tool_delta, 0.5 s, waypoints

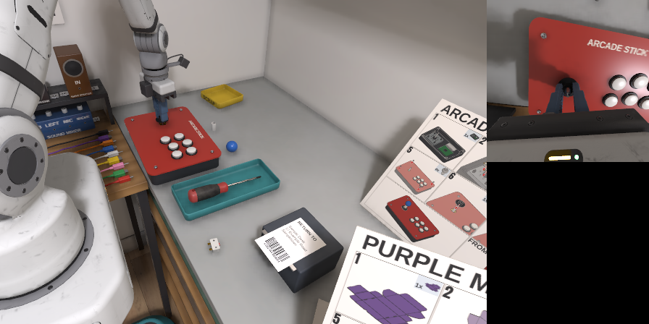R -216 477 784, 0 100 1, 69 0 -72, 16. Base. Camera 554, 4 63 77, 100 -6 0

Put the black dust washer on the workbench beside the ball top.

R504505447500500500484 B500500500
